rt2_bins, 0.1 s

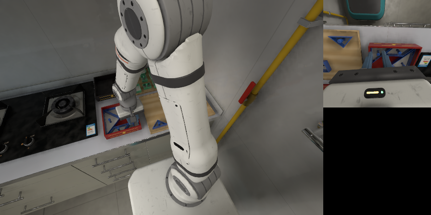R 390 137 80, 1 1 -100, -11 99 1, 27. Base. Camera -6 126 688, 57 -19 -80, -32 -95 0

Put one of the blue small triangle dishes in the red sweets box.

0 125 111 129 128 128 120 186 128 128 128
